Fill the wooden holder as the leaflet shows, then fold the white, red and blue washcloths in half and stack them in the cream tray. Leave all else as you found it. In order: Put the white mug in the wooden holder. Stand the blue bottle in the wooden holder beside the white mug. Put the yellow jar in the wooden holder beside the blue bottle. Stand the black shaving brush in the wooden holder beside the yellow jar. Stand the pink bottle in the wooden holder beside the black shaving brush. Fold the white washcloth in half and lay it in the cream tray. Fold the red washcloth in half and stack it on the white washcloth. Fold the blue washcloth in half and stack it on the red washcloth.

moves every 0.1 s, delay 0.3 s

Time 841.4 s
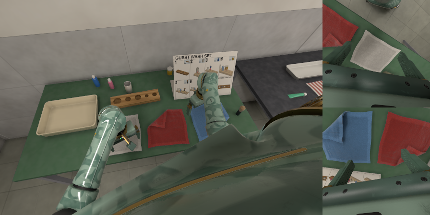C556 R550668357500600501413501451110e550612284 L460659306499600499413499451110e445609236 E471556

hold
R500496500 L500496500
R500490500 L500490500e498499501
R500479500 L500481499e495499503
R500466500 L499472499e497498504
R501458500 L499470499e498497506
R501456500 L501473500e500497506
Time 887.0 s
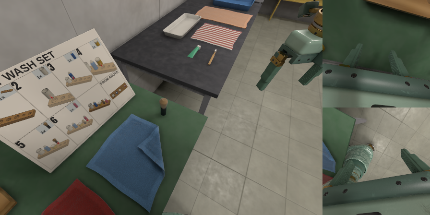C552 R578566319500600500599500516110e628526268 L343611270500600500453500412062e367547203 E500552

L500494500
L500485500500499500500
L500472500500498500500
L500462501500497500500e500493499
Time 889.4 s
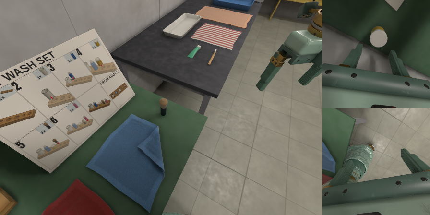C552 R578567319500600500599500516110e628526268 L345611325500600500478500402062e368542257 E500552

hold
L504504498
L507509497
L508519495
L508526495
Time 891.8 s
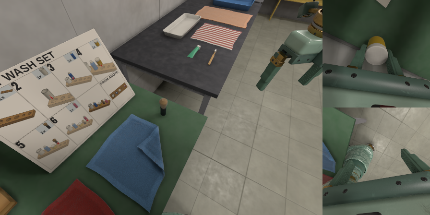C552 R578566319500600500599500516110e628526268 L343616315500600500475500403044e364543248 E500552

Re501500500 L492494448500504500500e499493453
L504494447500504500500e502493448
L516495447500504499500e507493444
L523495447500504499500
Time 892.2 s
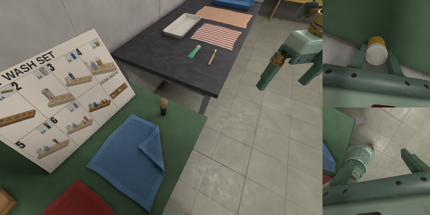C552 R578566319500600500599500516110e628526268 L332613295500600500469500405044e362539232 E500552

L526496447499505499500
L527495448499505499500e519490449
L528495449499504499500e523493449
L527496449500504499500e527493451
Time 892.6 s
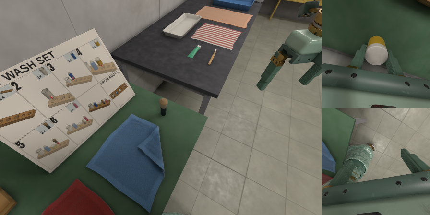C552 R578566319500600500599500516110e628526268 L336611273499600501464501407044e365536209 E500552

L525496451500504499500e529493455
L523496456499504500500e529494461
L518497467
L512498478500502499500
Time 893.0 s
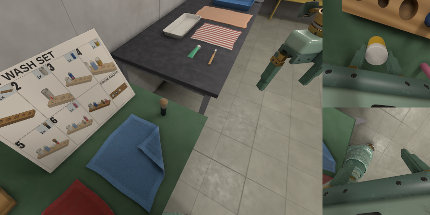C552 R578566319500600500599500516110e628526268 L347609252500600501457500410044e374532188 E500552

L506499489500501499500
hold
hold
hold
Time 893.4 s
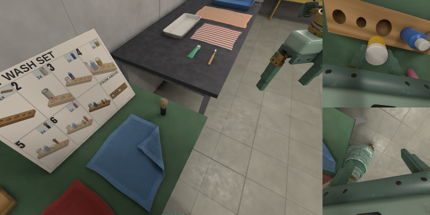C552 R578566319500600500599500516110e628526268 L355608238500600500454500411044e384530175 E500552

hold
B499499500
B495495499
B490490497
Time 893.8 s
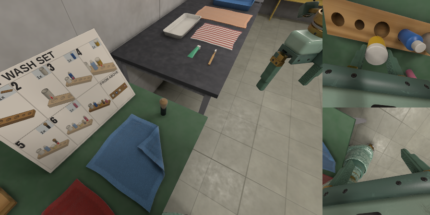C552 R578566319500600500599500516110e628526268 L355608237500600500453500412044e385530175 E500552

B486486495
B488488496
hold
hold
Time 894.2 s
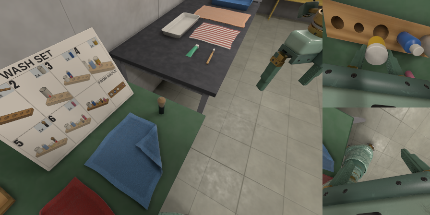C552 R578566318500600500599500516110e628526269 L356608237500600500453500412044e384530175 E500552

hold
hold
hold
hold
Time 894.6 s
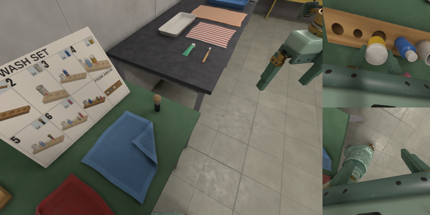C552 R578566319500600500599500516110e629526268 L356608237500600500453500412044e385530174 E500552

hold
L500503499
L501506496
L502511494
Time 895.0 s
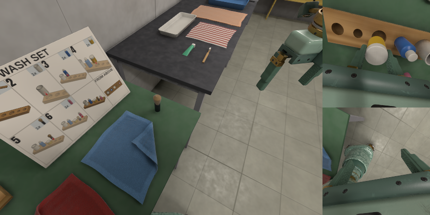C552 R578566319500600500599500516110e628526268 L355608237500600500453500412044e385530175 E500552

L502515494
L502517496e500511499
L501517499
L500516500
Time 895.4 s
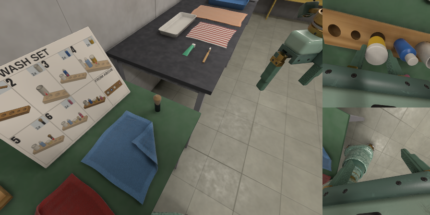C552 R578566319500600500599500516110e628526268 L356611235500600500453500412044e385531174 E500552

L500514500
L500511499
L500509499
L500506500
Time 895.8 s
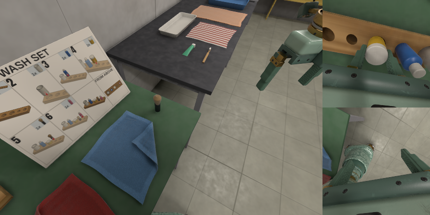C552 R578566319500600500599500516110e628526268 L356619235500600500453500412044e385535174 E500552

hold
hold
hold
L500501500500500500515
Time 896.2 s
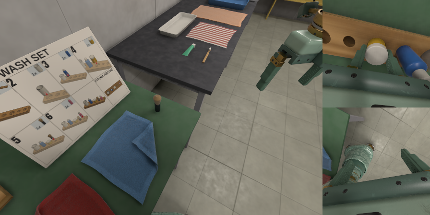C552 R578567319500600500599500516110e628526268 L356622235500600500453500412044e384537175 E500552

hold
hold
hold
L500499499
L500498499e502502498
